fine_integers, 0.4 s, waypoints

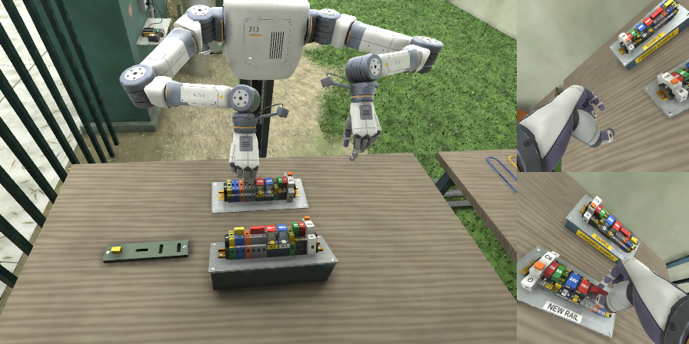R 593 -92 86, -2 0 -100, 100 -4 -2, 2, tips 15 32 124, 16 55 126, 6 44 66, -10 42 59, -22 41 53. L 560 200 153, 0 0 -100, -100 0 0, 26, tips 15 -18 124, 15 -75 125, 7 -43 74, -10 -40 66, -21 -40 59. Base. Camera 1140 -158 693, -68 11 -72, 10 99 5
59339,-9194,8573,-22611,-21635,193,219,1504,3243,12424,1625,5529,12559,614,4395,6628,-1024,4152,5851,-2186,4092,5286,55973,19971,15277,22209,-22209,37,2642,1511,-1777,12398,1521,-7492,12547,668,-4345,7401,-963,-4002,6615,-2094,-3952,5916,0,0,0

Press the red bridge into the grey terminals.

59339,-9194,8173,-22609,-21650,183,30,1597,3997,12154,1719,4928,12359,607,4384,6656,-1038,4142,5858,-2159,4097,5286,55853,19906,15179,22310,-22142,-16,2692,1489,-1711,12398,1514,-7536,12545,669,-4340,7338,-969,-4000,6586,-2070,-3955,5927,1,1,-5
